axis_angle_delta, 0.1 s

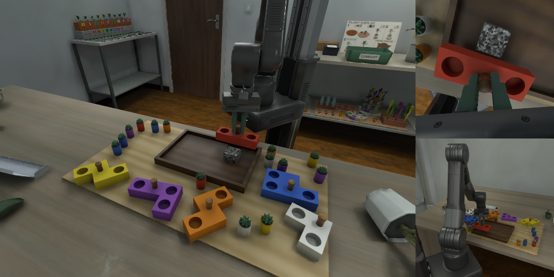R 340 231 104, 0 0 -100, 87 -49 0, 16. Base. Camera 715 707 454, -40 -74 -54, -88 48 0

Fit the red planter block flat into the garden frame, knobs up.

position: 0.0 -0.1 -1.1; gripper: 0.0
base: 0.0 0.0 0.0
